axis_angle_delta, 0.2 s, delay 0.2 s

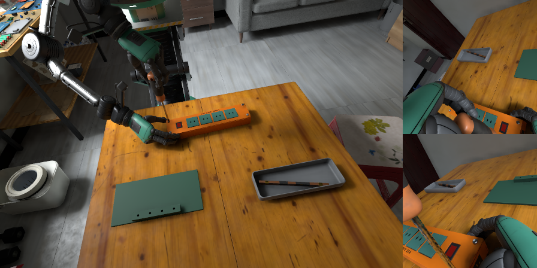R 475 31 705, -24 80 -55, 96 28 -1, 68, tips 15 7 124, 24 91 125, 6 90 125, -10 43 56, -22 42 51. L 457 23 894, -3 5 -100, -58 -81 -2, 24, tips 15 -28 124, 23 -65 125, 6 -67 126, -10 -43 56, -21 -38 54. Base. Camera 969 127 1237, -64 1 -77, 13 99 -10

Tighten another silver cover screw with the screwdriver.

right position: 0.0 0.0 0.0; rotation: -0.18 0.57 0.80 0.2; gripper: 5.4; thumb: 0.2 2.9 -0.4; index: -0.1 -1.6 0.0; middle: 0.0 -1.5 -0.2; ring: 0.0 -0.1 0.0; little: 0.0 0.0 0.0
left position: -0.4 0.0 -0.2; rotation: -0.01 0.01 -1.00 50.0; gripper: 0.9; thumb: 0.1 -2.7 -0.9; index: -0.2 1.2 -0.4; middle: 0.0 1.5 -0.6; ring: 0.0 0.0 0.0; little: 0.1 0.0 0.0
